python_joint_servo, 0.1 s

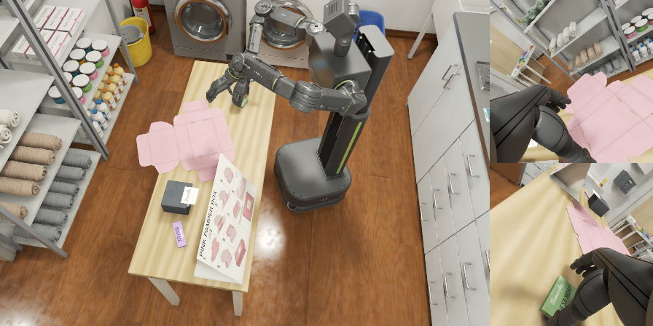R joints 83 60 -100 126 60 -45 29, 444 -135 40, 0 0 -100, 69 72 0, 77, tips 13 -5 104, 18 84 105, 3 85 105, -10 85 102, -24 85 87. L joints 126 17 -112 86 90 -67 70, 587 18 275, 0 0 -100, -100 0 0, 81, tips 13 10 103, 18 -89 104, 3 -90 105, -11 -90 102, -24 -88 86. Torso joints 695. Base. Camera 759 1056 1448, -14 -50 -86, -97 25 1
right.servo_j([1.447, 1.056, -1.742, 2.194, 1.054, -0.790, 0.504])
right.gripper.move(0.077)
right.move_thumb(0.013, -0.005, 0.104)
right.move_index(0.018, 0.084, 0.105)
right.move_middle(0.003, 0.085, 0.105)
right.move_ring(-0.010, 0.085, 0.102)
right.move_little(-0.024, 0.085, 0.087)
left.servo_j([2.191, 0.291, -1.963, 1.501, 1.573, -1.171, 1.214])
left.gripper.move(0.081)
left.move_thumb(0.013, 0.010, 0.103)
left.move_index(0.018, -0.089, 0.104)
left.move_middle(0.003, -0.090, 0.105)
left.move_ring(-0.011, -0.090, 0.102)
left.move_little(-0.024, -0.088, 0.086)
torso.move(0.695)
base.move(0.000, 0.000, 0.000)

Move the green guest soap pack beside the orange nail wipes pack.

right.servo_j([1.392, 1.046, -1.756, 2.172, 0.983, -0.754, 0.523])
right.gripper.move(0.061)
right.move_thumb(0.013, 0.003, 0.106)
right.move_index(0.018, 0.078, 0.106)
right.move_middle(0.003, 0.082, 0.105)
right.move_ring(-0.011, 0.084, 0.102)
right.move_little(-0.024, 0.084, 0.088)
left.servo_j([2.191, 0.292, -1.963, 1.502, 1.573, -1.171, 1.215])
